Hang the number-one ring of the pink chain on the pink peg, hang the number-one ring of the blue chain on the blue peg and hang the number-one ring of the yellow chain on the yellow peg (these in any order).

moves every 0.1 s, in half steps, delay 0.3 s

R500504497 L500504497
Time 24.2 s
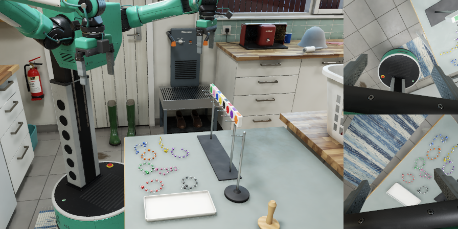C525 R443573471500600499550501587110e353505485 L537574574500600500451500413110e526532663

hold
R498504491
R495502486500500497500 L502502496
R488500481500502497500
R482500473500502497500e478500504
R477500467499502496500e474502505
R473502465500502493500e465508504
R470502460500502493500e460512503
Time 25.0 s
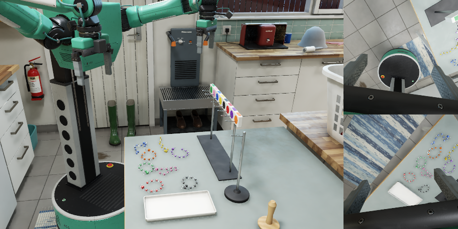C525 R441573469501600499551500586110e350506485 L537574573500600500451500413110e526533663

R464504457500502493500e457516503
R462508453501504492500e454524502
R459512453500502490500e452528504
R458516452502500489500e450532503
R458522454502500489500e451538502
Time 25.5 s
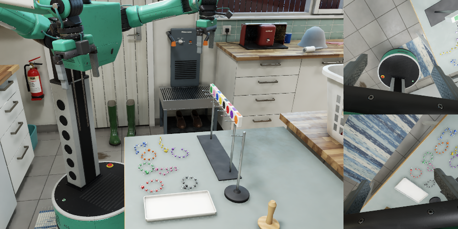C525 R432573459508600499552496585110e341510485 L537573574500600500451500413110e526532663

R459528456502500489500e453546501
R463534458502498489500e457552500
R469542463503496488500e462554499
R476550468503494488500e465564497
R485554471503490488500e475566494
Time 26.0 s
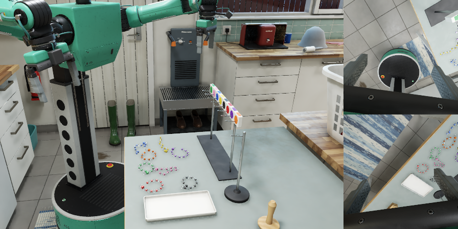C525 R420578447520598501552489585110e327521485 L537574574500600500451500413110e526533663

R495560476503488488500e482568493
R508564484503486488500e493570490
R521564491502484486500e502570489
R533568497502482486500e511572484
R545568503502478489500
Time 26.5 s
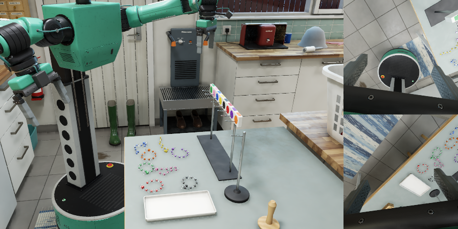C525 R416591441531595506542480589110e319539484 L537573573500600500451500413110e526533663

R554570512501476492500e534566482
R561574521502476493500e541558481
R570574529501472494500e553552480
R573572537499470498500e560544480
R574570544498468501500e564538482
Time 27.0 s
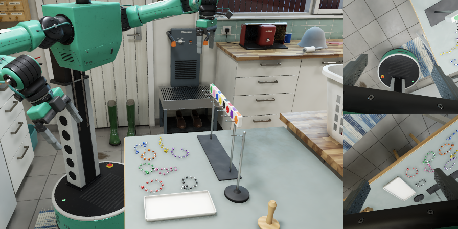C525 R427609443539591515521475595110e324560480 L537573573500600500451500413110e526532663

R575566549498468504500e569530482
R575562549496466505500e575522483
R574552547494466505500e576510485
R568542546489466506500e578502486
R563534543488466507500e577496489
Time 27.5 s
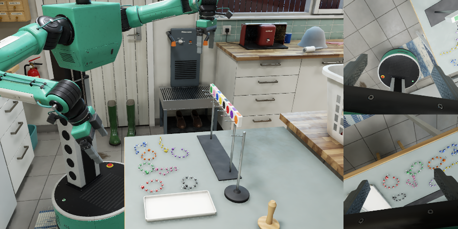C525 R447627455532591525492476597110e341572475 L537573574500600500451500413110e526533663

R559526538488466507500e578488491
R554520532486468508500e575480493
R548514524483470508500e565476496
R542510518483472508500e562474498
R537506512485474507500e556472500
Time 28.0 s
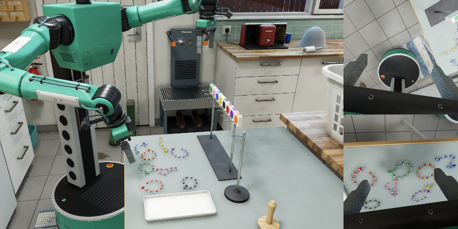C525 R465636467518595524462484591110e363573471 L537574574500600500451500413110e526532663

R530502507485478507500e551468501
R527500502485480507500e547466502
R524498499485482507500e545468503
R520496497488484507500e534472505
R515496496489486506500e531476504
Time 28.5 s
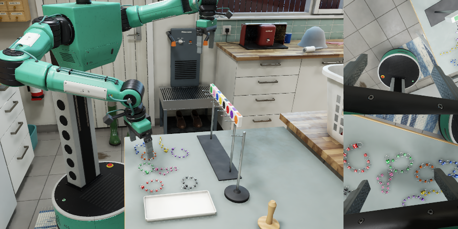C525 R474637471508599513443493582110e379566471 L537573573500600500451500413110e526532663

R511498494491490504500e521478504
R508498494492492503500e515484503
R506498495e514486502
R505504496498498501500
hold
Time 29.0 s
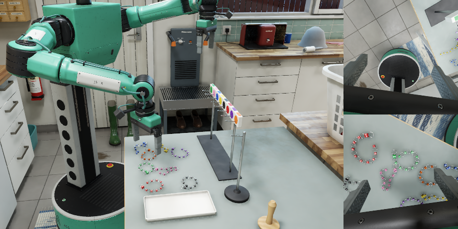C525 R479635471501600502432499573110e388559472 L537574574500600500451500413110e525533663

hold
hold
hold
hold
R500506497
R501508494
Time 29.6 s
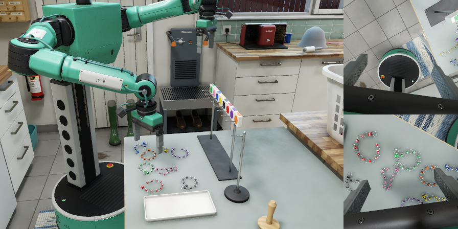C525 R480634471500600500431500572110e390558472 L537573574500600500451500413110e525533663

R501508494
hold
hold
R514524502500500500460
R528546507500500500460
R534568509500500500460
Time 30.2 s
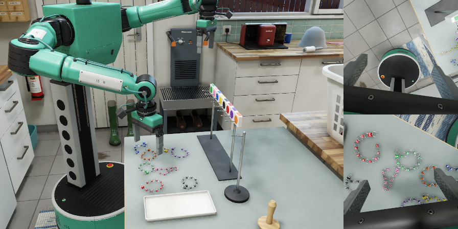C525 R480635470500600500431500572110e390558472 L537574573500600500451500413110e525533663

R536576508500500500460
R524564505500500500460
R511542502499500498473e523510507
R504522499e508502504
R502508499e501500502
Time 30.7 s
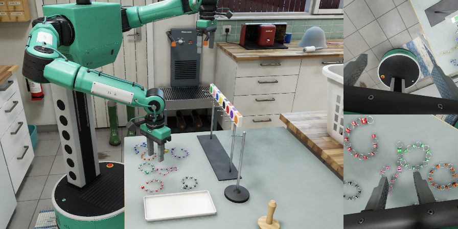C525 R487649473500600500430500572032e398564475 L538574573500600500451500413110e525533663

Re500498500
hold
R500506497
R500512497505506496500
R503518498510514490500
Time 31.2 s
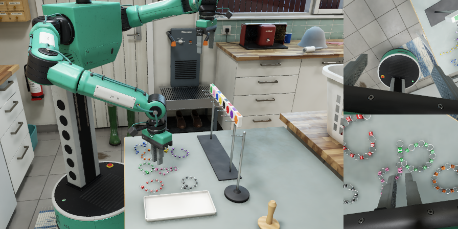C525 R488653473500600499431501572016e401566476 L537574574500600500451500413110e526532663

R502522496510518487500
R502522496510518487500
R502522499508512491500
R503522500505506496500
R503518498
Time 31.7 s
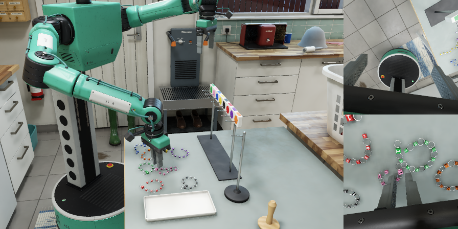C525 R488656473508600505438501579016e398569475 L537573573500600500451500413110e526532663

R503514498502502499500
hold
hold
R500508497500500500492
hold
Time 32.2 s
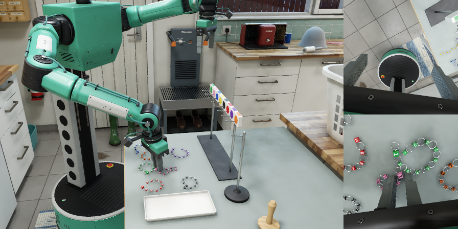C525 R489659473511599508442500582016e396572475 L537573574500600500451500413110e526532663

hold
hold
hold
hold
hold
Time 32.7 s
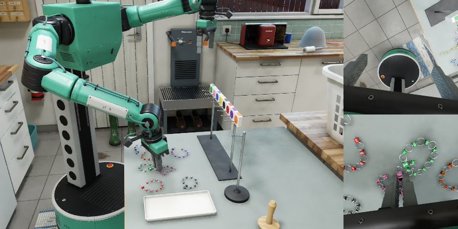C525 R489659473511599508442500582007e396572475 L537574574500600500451500413110e526532663

hold
hold
R500498497
R500484497500496500500
R505464496498488494500
R506448495498476487500e474470489
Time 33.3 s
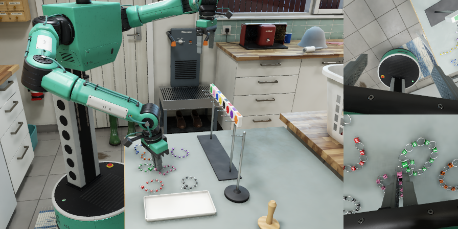C525 R489659473511599508442500582008e396572475 L537573574500600500451500413110e526532663

R508436497496460478500e465468487
R512428496491446472500
R515426493489442468500
R515426493486442468500
R515428493483444468500
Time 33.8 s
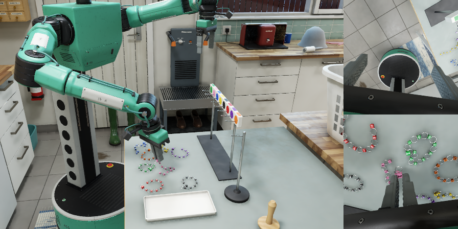C525 R490647473519598509429508570007e391567473 L537574574500600500451500413110e526532663

R515428496479444466500e462482493
R515430506476446465500
R516432518475446467500
R521446534472448466500
R526460548469450466500
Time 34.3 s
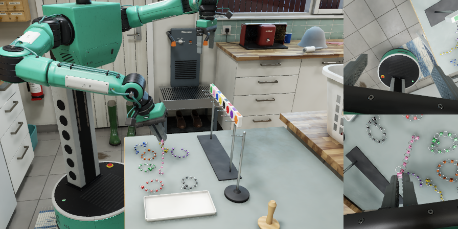C525 R493628472540591511410536526007e379562471 L537573573500600500451500413110e526532663

R529474558466452465500
R533482563466454465500e500500500
R534488565463458465500
R534492565461460465500
R535496566459460463500
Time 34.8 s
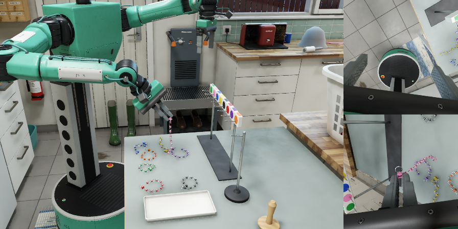C525 R500612483563577513431563464007e373562470 L537573574500600500451500413110e526532663

R537498565458462464500
R540500563455466464500
R542500561452468464500
R546502560452470464500
R550502555452474464500
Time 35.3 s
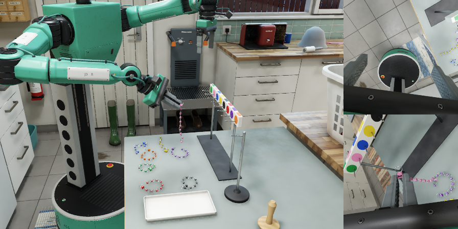C525 R509609502580558515474556421007e376565471 L537573574500600500451500413110e526532663

R550504542455480467500
R546506530461484472500
R535506516471490479500
R523506507482494486500
R513504500
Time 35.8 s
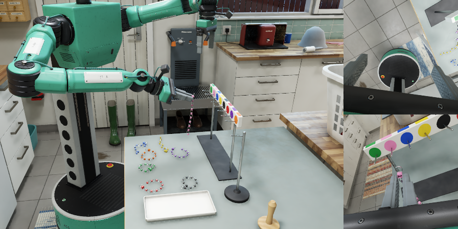C525 R522608518591537517511517402007e386577474 L537574574500600500451500413110e526532663

hold
R500502497500500500500
R500504497
hold
R509506496
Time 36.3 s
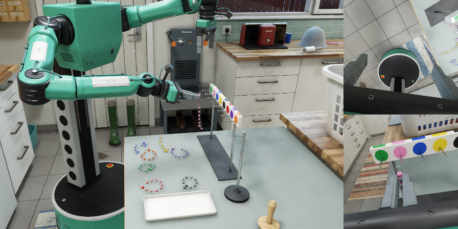C525 R527609521594530517518500402007e390583476 L537573573500600500451500413110e526532663

R521508494
R529510495
R532510499
R530510500
R527508502
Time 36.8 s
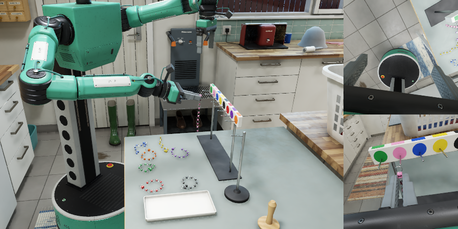C525 R529609521594530517518500402007e392583477 L537573574500600500451500413110e526532663

R523508500
R514508499
R508506497
hold
hold
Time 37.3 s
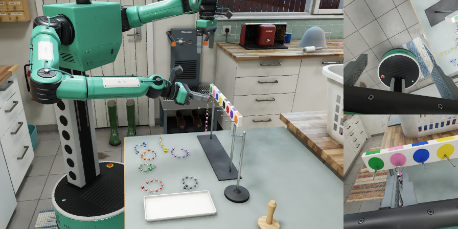C525 R537611522594530517518500402007e399583479 L537574573500600500451500413110e526532663

hold
R500504497500500500508
hold
hold
hold
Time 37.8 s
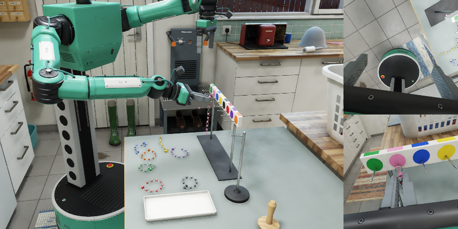C525 R538611522594530517518500402007e400583479 L537573573500600500451500413110e526532663

R496504495
R485502494
R468500491
R452498489
R452498489
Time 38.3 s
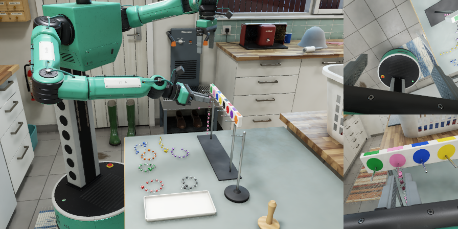C525 R537611522594530517518500402015e399583479 L537574574500600500451500413110e526532663

R471502492
hold
hold
R503504498
hold
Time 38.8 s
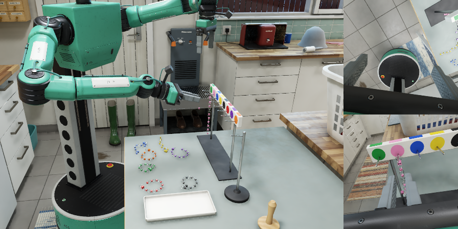C525 R527610520594530517518500402015e390583476 L537573573500600500451500413110e526532663

hold
hold
R501502494
hold
R500504497
